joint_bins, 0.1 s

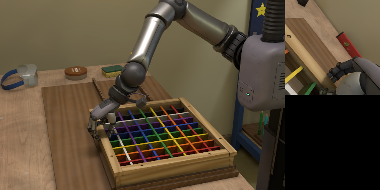R joints 127 10 39 92 -93 -38 81, 583 2 77, 1 0 -100, 100 3 1, 17, tips 13 24 104, 19 54 105, 5 53 105, -8 29 52. Torso joints 759. Base. Camera 751 974 636, -26 -88 -40, -96 28 0

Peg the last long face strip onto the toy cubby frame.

128 128 128 128 128 128 128 51 128 123 129 128 130 129 128 130 129 128 128 128 128 128 128 128
